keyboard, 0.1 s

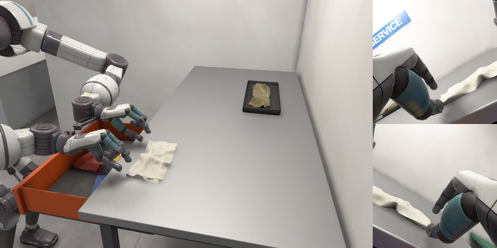R -205 529 806, 72 68 -15, 66 -74 -15, 13, tips 21 35 153, 23 81 155, 9 54 93. L -163 529 998, 72 67 -17, -65 74 15, 13, tips 21 -35 153, 23 -81 155, 9 -54 93. Base. Camera 1435, 0 44 90, 100 0 0

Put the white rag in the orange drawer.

R> a3 r4 j2 z3 thumb 0 2 0 index 1 -2 0 L> a2 r4 j2 z2 thumb 0 -2 0 index 1 1 0
